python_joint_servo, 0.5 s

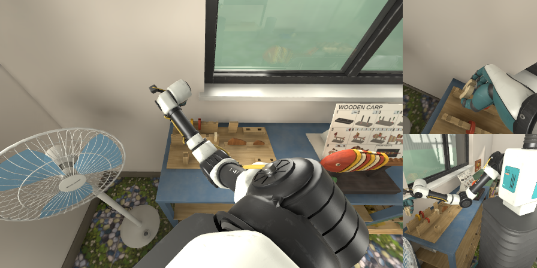R joints 31 15 86 -2 -79 44, 594 -376 211, 17 15 -97, 73 -69 2, 27, tips 15 17 124, 15 73 125, 7 45 63, -10 42 56, -22 42 51. Torso joints 440. Base. Head -43 49. Camera 49 -57 740, 48 -45 -76, -68 -73 0
arm.servo_j([0.533, 0.267, 1.495, -0.033, -1.384, 0.770])
arm.gripper.move(0.027)
arm.move_thumb(0.015, 0.017, 0.124)
arm.move_index(0.015, 0.073, 0.125)
arm.move_middle(0.007, 0.045, 0.063)
arm.move_ring(-0.010, 0.042, 0.056)
arm.move_little(-0.022, 0.042, 0.051)
torso.move(0.440)
base.move(0.000, 0.000, 0.000)
head.move(-0.750, 0.855)

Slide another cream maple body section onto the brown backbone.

arm.servo_j([0.574, 0.555, 1.669, 0.384, -1.574, 0.638])
arm.gripper.move(0.012)
arm.move_thumb(0.016, 0.029, 0.122)
arm.move_index(0.017, 0.062, 0.123)
arm.move_middle(0.007, 0.044, 0.063)
arm.move_ring(-0.011, 0.043, 0.056)
